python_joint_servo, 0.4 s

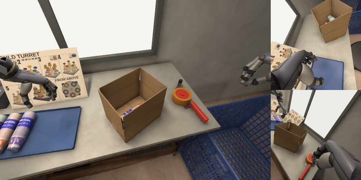R joints 32 52 14 105 94 -98 -11, 467 -344 1108, 5 33 -94, 74 62 26, 0, tips 15 41 124, 21 51 126, 4 49 125, -12 51 122, -28 53 109. L joints 83 85 -75 109 101 -79 -10, 423 387 1007, -29 8 -95, -77 57 29, 62, tips 15 -8 124, 21 -85 125, 4 -85 125, -12 -86 121, -28 -88 109. Torso joints 679. Base. Head 4 46. Camera 130 5 1391, 70 4 -72, 6 -100 0
right.servo_j([0.565, 0.910, 0.245, 1.840, 1.647, -1.709, -0.197])
right.gripper.move(0.000)
right.move_thumb(0.015, 0.041, 0.124)
right.move_index(0.021, 0.051, 0.126)
right.move_middle(0.004, 0.049, 0.125)
right.move_ring(-0.012, 0.051, 0.122)
right.move_little(-0.028, 0.053, 0.109)
left.servo_j([1.443, 1.479, -1.302, 1.906, 1.766, -1.375, -0.166])
left.gripper.move(0.062)
left.move_thumb(0.015, -0.008, 0.124)
left.move_index(0.021, -0.085, 0.125)
left.move_middle(0.004, -0.085, 0.125)
left.move_ring(-0.012, -0.086, 0.121)
left.move_little(-0.028, -0.088, 0.109)
torso.move(0.679)
base.move(0.000, 0.000, 0.000)
head.move(0.062, 0.800)

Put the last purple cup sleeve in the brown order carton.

right.servo_j([0.565, 0.911, 0.244, 1.840, 1.646, -1.709, -0.197])
right.move_thumb(0.015, 0.043, 0.123)
right.move_index(0.021, 0.049, 0.125)
right.move_little(-0.028, 0.054, 0.109)
left.servo_j([1.311, 1.593, -1.348, 1.644, 1.972, -1.352, -1.050])
left.move_middle(0.004, -0.086, 0.125)
left.move_ring(-0.012, -0.085, 0.121)
